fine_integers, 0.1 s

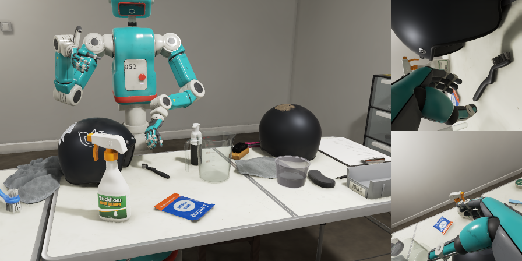R 358 -166 375, 42 85 -30, 85 -49 -19, 63, tips 10 -8 81, 14 69 82, 3 70 83, -8 70 80, -19 69 68. L 369 23 83, 42 22 -88, -55 83 -6, 32, tips 10 -10 82, 14 -52 83, 2 -52 83, -8 -52 81, -18 -53 72. Camera 1495 -176 468, -92 28 -28, 29 96 0
35800,-16587,37532,-18669,-9186,-12095,6340,982,-761,8133,1394,6941,8211,259,6984,8272,-829,7005,8029,-1858,6864,6762,36943,2306,8294,-7861,25377,1209,3223,1029,-954,8226,1395,-5170,8254,241,-5164,8292,-785,-5195,8069,-1800,-5334,7181

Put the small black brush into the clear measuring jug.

35792,-16586,37533,-18674,-9185,-12086,6340,982,-761,8133,1394,6941,8211,259,6984,8273,-830,7005,8029,-1858,6863,6762,36934,2049,7771,-7803,25395,1196,3228,1034,-946,8226,1393,-5114,8263,256,-5125,8280,-782,-5211,8071,-1863,-5329,7238
